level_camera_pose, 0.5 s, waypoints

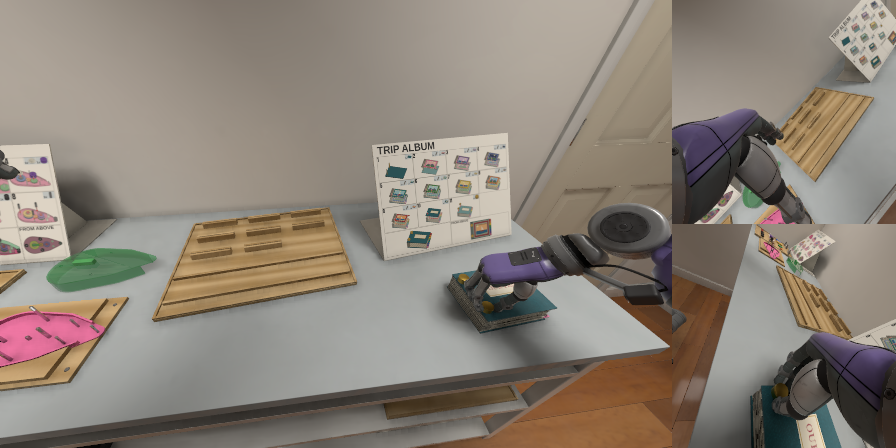R 294 393 270, 1 100 0, -94 1 35, 15, tips 13 31 125, 24 61 126, 6 61 126, -10 40 66. L -344 91 160, 0 100 0, -16 0 -99, 96, tips 15 12 123, 21 -106 124, 4 -106 125, -13 -107 122. Base. Head 9 36. Camera 453, 0 59 80, 100 0 0
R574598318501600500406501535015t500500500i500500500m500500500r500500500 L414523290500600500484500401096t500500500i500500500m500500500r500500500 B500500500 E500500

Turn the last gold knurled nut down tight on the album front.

R573598317500600500463501593000t503506498i500496499m501499499r500501499 E499500
